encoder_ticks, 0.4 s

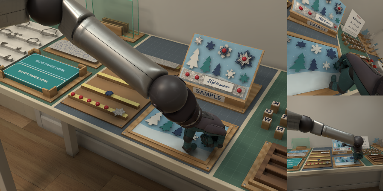R joints 41 99 -72 72 131 60 -80, 265 -599 1, -2 2 -100, 63 -77 -3, 15, tips 17 26 107, 17 68 107, 6 43 74, -10 40 66, -21 39 60. Torso joints 812. Base. Camera -425 -611 644, 80 18 -58, 21 -98 -2
2510,3172,1225,2869,3534,2725,1135,15,17,26,107,17,68,107,6,43,74,-10,40,66,-21,39,60,812,0,0,2048

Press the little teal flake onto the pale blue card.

2458,3140,1227,2946,3524,2756,1107,23,17,21,107,16,74,108,6,43,74,-10,40,66,-21,39,60,812,0,0,2048
